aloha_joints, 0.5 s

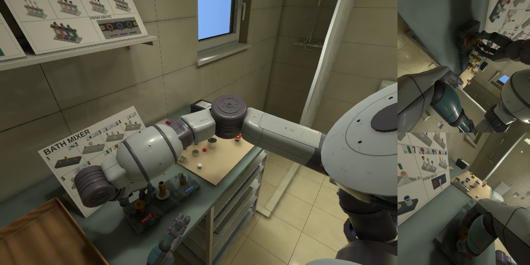R joints 136 -7 -103 73 91 -114 159, 724 189 869, 0 0 -100, 12 -99 0, 30, tips 20 32 153, 34 80 155, 9 85 155. L joints 27 28 21 137 108 -71 114, 503 179 972, 7 -85 52, -45 44 78, 119, tips 21 14 152, 30 -130 154, 6 -130 154. Torso joints 285. Base. Camera 236 388 1504, 56 -61 -56, -75 -67 -1
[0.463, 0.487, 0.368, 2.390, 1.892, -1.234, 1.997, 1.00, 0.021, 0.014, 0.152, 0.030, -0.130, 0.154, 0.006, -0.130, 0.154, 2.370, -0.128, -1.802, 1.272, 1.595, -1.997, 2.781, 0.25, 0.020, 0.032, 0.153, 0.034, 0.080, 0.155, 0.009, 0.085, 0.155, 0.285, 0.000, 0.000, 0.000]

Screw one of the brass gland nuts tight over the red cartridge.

[0.455, 0.482, 0.366, 2.386, 1.891, -1.237, 1.987, 1.00, 0.021, 0.014, 0.152, 0.030, -0.130, 0.154, 0.006, -0.130, 0.154, 2.350, -0.101, -1.776, 1.341, 1.491, -1.983, 2.659, 0.28, 0.020, 0.030, 0.153, 0.034, 0.081, 0.155, 0.009, 0.086, 0.155, 0.289, 0.000, 0.000, 0.000]
